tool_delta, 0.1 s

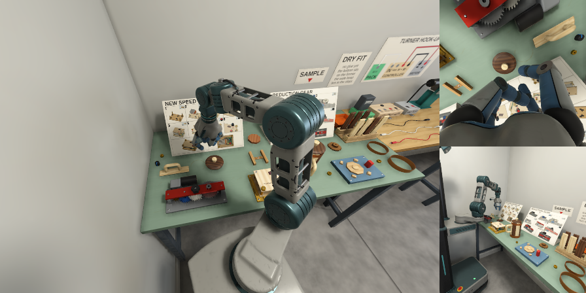R -55 523 522, -8 99 10, -46 -13 88, 0, tips 0 29 121, 28 0 157, 0 30 158, -28 0 157. Base. Camera 699, 0 71 70, 100 0 0

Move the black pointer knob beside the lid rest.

R526528501497500459501t500500500i500500500m500500500r501500500 B500500500
